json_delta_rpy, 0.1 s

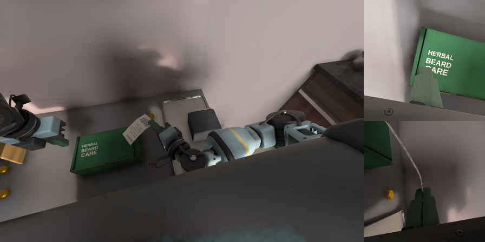R 442 18 947, 88 45 -12, 10 7 99, 0. L 435 306 952, 14 0 -99, 0 -100 0, 0. Base. Head -14 56. Camera 157 -18 1353, 55 -14 -83, -25 -97 0

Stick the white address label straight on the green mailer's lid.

{"right": {"position": {"x": -6.2, "y": 20.9, "z": -3.9}, "rotation": {"roll": 0.3, "pitch": -0.5, "yaw": -5.0}}}
